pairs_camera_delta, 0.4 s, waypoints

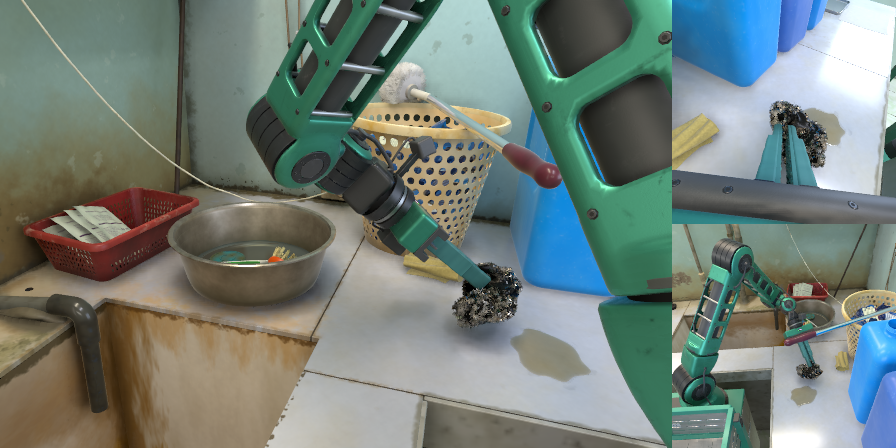R 203 76 695, 74 57 35, 15 37 -92, 7. Camera 402, 4 -93 -37

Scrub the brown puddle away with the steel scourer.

position x=+34 y=+38 z=+18 rotation rx=-0.1 ry=+3.0 rz=+0.5 grip=-2
